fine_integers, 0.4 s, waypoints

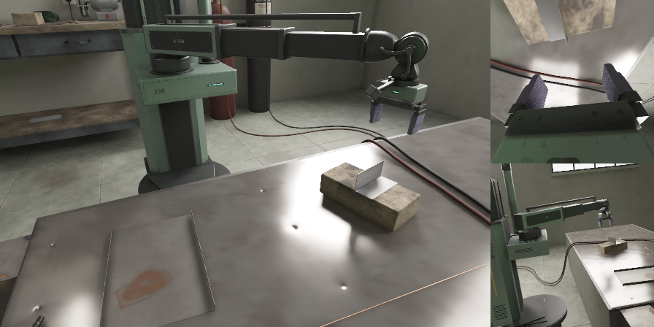R 669 460 676, 0 0 -100, -97 -25 0, 94. Camera 1192 -172 960, -82 32 -48, 38 92 -3
66877,45977,67552,24769,-19253,-10,9400

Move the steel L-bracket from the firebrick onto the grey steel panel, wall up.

66973,45992,57849,24769,-19250,-11,9400
